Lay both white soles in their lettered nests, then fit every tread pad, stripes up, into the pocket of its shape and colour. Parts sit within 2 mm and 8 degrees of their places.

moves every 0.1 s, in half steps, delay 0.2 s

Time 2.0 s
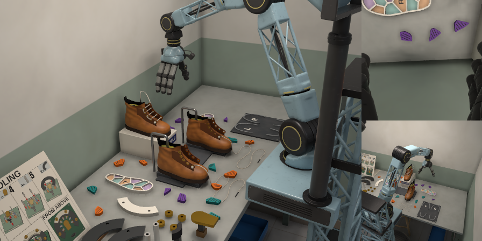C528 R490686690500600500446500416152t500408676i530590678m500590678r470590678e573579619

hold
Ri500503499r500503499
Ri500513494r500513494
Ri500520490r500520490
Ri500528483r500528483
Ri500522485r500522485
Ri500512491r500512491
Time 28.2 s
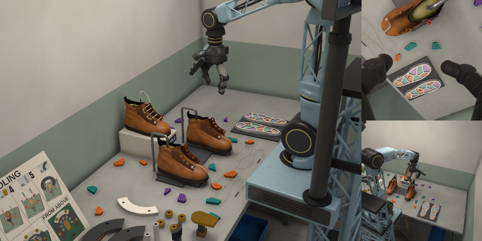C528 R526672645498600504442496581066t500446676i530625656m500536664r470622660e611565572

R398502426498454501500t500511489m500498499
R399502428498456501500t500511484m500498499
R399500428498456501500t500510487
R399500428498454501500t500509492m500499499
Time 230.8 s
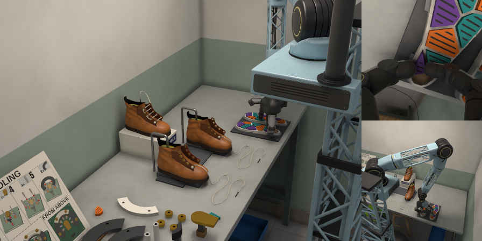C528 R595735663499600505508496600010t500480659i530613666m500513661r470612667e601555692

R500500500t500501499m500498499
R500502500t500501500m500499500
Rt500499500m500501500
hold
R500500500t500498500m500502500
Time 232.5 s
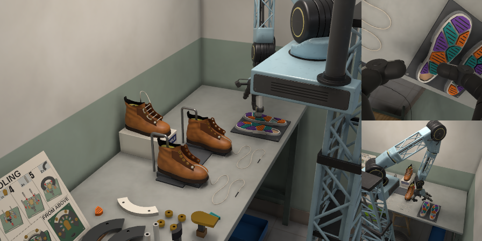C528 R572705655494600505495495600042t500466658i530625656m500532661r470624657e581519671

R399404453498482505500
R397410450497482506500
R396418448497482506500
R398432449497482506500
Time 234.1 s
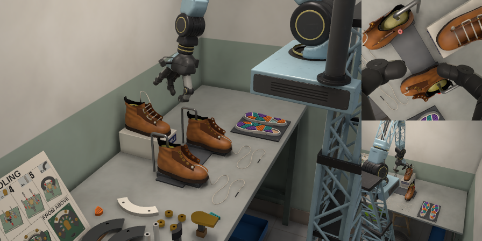C528 R490670607479598493448495585042t500467658i530625657m500532661r470624657e540493612

R418526422495482507500
R420544421495482507500
R420558421496482505500
R420572417496482505500
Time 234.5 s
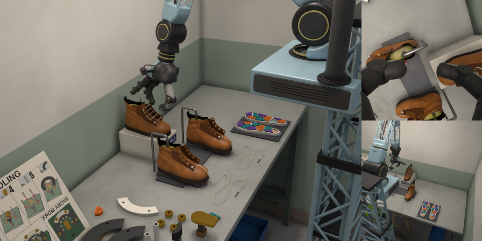C528 R472674591477596487437495578042t500467658i530625657m500532661r470624657e528501607

R420582414497484506500
R425590414495484507500
R427596414495482507500
R428600412494482506500
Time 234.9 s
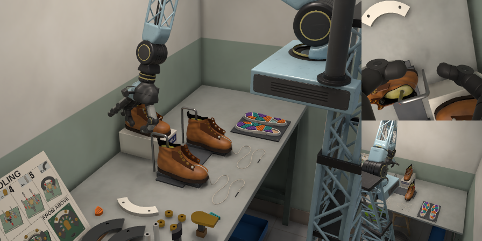C528 R455689573476595482428495569042t500467658i530625657m500532661r470624657e510519603

R428602407496482505500
R430602406496484505500
R433598407495484507500
R438592413495484507500
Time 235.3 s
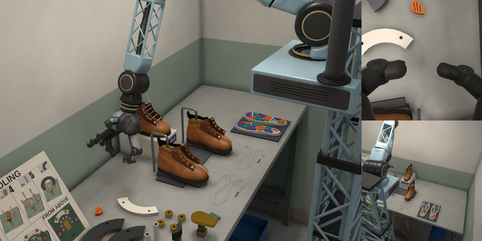C528 R440710554477594475419496559042t500467658i530625657m500532661r470624657e494542595

R447584424496486505500
R464572442497490504500
R480562468497496504500
R492546490
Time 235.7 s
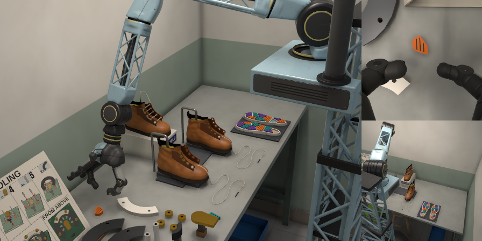C528 R428729536478593469413496550042t500467658i530625657m500532661r470624657e486564586

R498530501
R498514501
hold
hold
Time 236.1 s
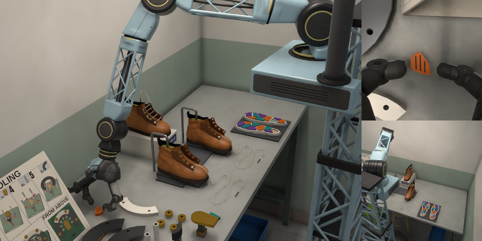C528 R426738533477592468413495549042t500467658i530625657m500532661r470624657e485571586

hold
hold
R503508501500504500500t500503500m500497499
R503514501500508500500t500506500m500494499
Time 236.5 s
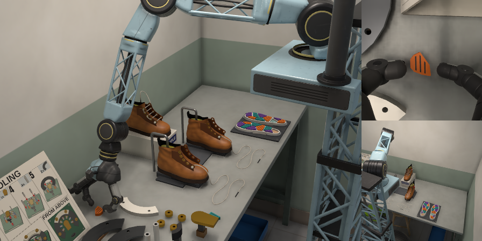C528 R426738533477592468413495549042t500467658i530625657m500532661r470624657e485572587

R503514501500508500500
R500506500m500495500
Rt500503500m500495500
Rm500495500
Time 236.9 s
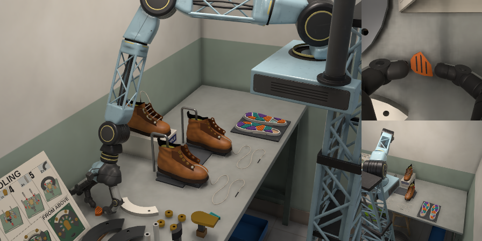C528 R426741533476592470415495553032t500472658i530625657m500527660r470624657e484573586

Rt500503500m500495500
Rt500503500m500495500
Rt500504500m500495500
Rt500500499m500498499
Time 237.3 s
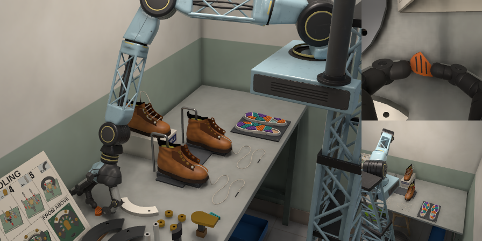C528 R426741533476592470415495553024t500474658i530625657m500521660r470624657e484573586

Rt500502498i500496504m500495497r500494505
R500502500i500492507r500493506
Rt500504498i500491508m500494497r500492506
Ri500492507m500494498r500492506
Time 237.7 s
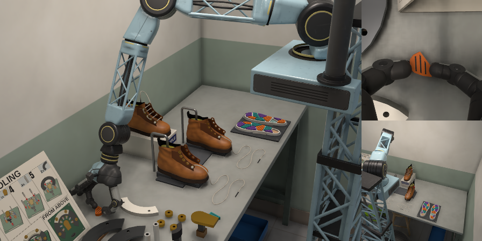C528 R426741533476592470415495553023t500474658i530621660m500521660r470620661e484573586

Ri500494505r500492506
Ri500495503r500492505
R502500499m500495498r500492505
R503492501t500503499m500496498r500492505
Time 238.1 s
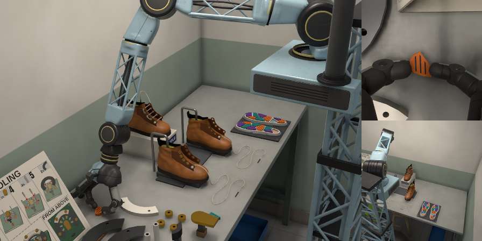C528 R426741533475592470415495553023t500474658i530612667m500520660r470614666e484573586

R506480503i500496502
R519458522
R535440547i500497502r500499500
R561424578t500502499i500501500m500497499r500502499
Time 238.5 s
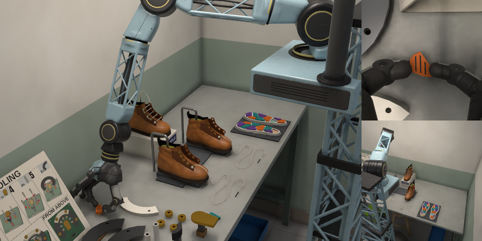C528 R428736534475592470415495553023t500474658i530608669m500520660r470607670e485569588

R581414597i500502499r500503498
R593404606i500503498r500504498
R598398606
R598394603i500502498r500503499
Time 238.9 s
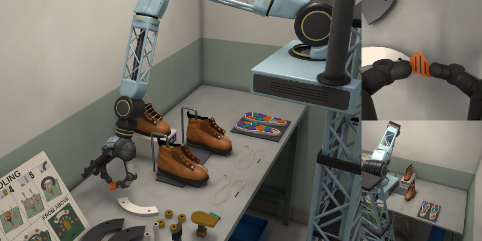C528 R443719553475592470415494553023t500474658i530609669m500520660r470609669e495550609

R596394600i500502499r500502499
R595400598i500502499
R595406594r500502498
R593418586r500501499
